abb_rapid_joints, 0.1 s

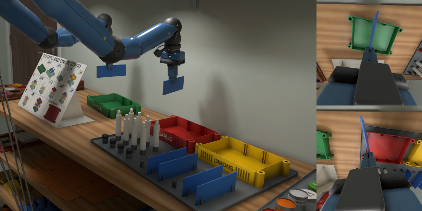R joints 0 45 65 2 -103 -11, 705 -212 232, 14 2 -99, 19 -98 0, 3. L joints 1 45 65 2 -102 -11, 703 219 224, 14 -4 -99, -18 -98 2, 3. Torso joints 801. Base. Camera -398 -1186 527, 70 66 -27, 70 -71 6
T_ROB_R: MoveAbsJ [0.3,45.3,65.4,1.6,-102.9,-10.9], vmax, fine, tool0;
T_ROB_R: g_MoveTo 2.8;
T_ROB_L: MoveAbsJ [1.1,44.5,65.5,2.5,-102.2,-10.7], vmax, fine, tool0;
T_ROB_L: g_MoveTo 2.8;
Set_torso [800.5];
Set_base [0.0,0.0,0.0];

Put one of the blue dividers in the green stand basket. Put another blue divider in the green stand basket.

T_ROB_R: MoveAbsJ [0.2,45.4,65.4,1.5,-102.9,-10.9], vmax, fine, tool0;
T_ROB_R: g_MoveTo 0.0;
T_ROB_L: MoveAbsJ [1.6,42.9,63.5,2.7,-97.9,-11.5], vmax, fine, tool0;
T_ROB_L: g_MoveTo 0.0;
Set_base [0.0,-0.1,0.0];
